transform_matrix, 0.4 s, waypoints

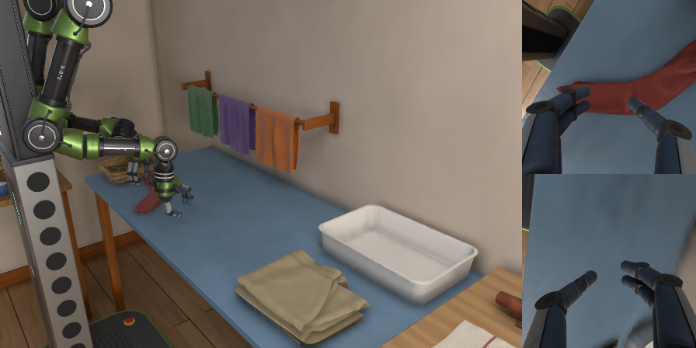R 282 -245 121, 48 20 -85, 78 34 52, 34, tips 0 -26 146, 12 25 146, -12 25 146. L 295 148 97, 1 1 -100, 82 57 1, 53, tips 0 35 145, 12 -34 146, -12 -34 147. Base. Camera -328 -1546 811, 54 75 -38, 80 -59 -3
right matrix: -0.392 0.784 0.481 0.282 0.920 0.337 0.199 -0.245 -0.006 0.521 -0.854 0.121; gripper: 0.034; thumb: 0.000 -0.026 0.146; index: 0.012 0.025 0.146; middle: -0.012 0.025 0.146
left matrix: -0.571 0.821 0.006 0.295 0.821 0.571 0.007 0.148 0.003 0.009 -1.000 0.097; gripper: 0.053; thumb: 0.000 0.035 0.145; index: 0.012 -0.034 0.146; middle: -0.012 -0.034 0.147
base: 0.000 0.000 0.000

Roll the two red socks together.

right matrix: -0.392 0.784 0.481 0.282 0.920 0.338 0.200 -0.245 -0.006 0.521 -0.854 0.122; index: 0.012 0.025 0.147
left matrix: -0.571 0.821 0.006 0.295 0.821 0.571 0.007 0.149 0.002 0.009 -1.000 0.097; thumb: 0.000 0.036 0.146; index: 0.012 -0.034 0.147
base: -0.030 -0.087 -0.001
